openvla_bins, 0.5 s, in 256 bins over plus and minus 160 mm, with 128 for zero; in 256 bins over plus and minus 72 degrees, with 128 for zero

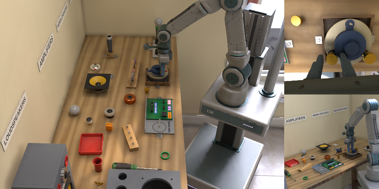R 106 -125 1808, -1 76 65, -3 -65 76, 35. Base. Camera 1153, 0 -76 -64

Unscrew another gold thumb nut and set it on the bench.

128 128 128 128 125 126 0 128 128 128
